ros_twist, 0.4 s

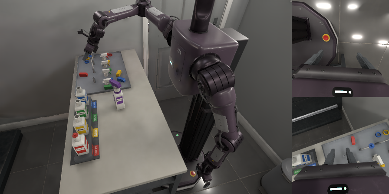R 605 -412 1078, 55 -12 -83, -22 -97 0, 36. L -59 280 445, -1 0 -100, 0 100 0, 110. Base. Camera 402 613 1625, -14 -71 -69, -98 20 0

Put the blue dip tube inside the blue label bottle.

right_twist: {linear: {x: -0.011, y: -0.269, z: -0.014}, angular: {x: 0.02, y: 0.01, z: -0.22}}
right_gripper: {position: 0.036}
left_twist: {linear: {x: 0.000, y: -0.001, z: 0.000}, angular: {x: 0.00, y: 0.00, z: 0.00}}
left_gripper: {position: 0.110}
cmd_vel: {linear: {x: 0.000, y: 0.000}, angular: {z: 0.000}}
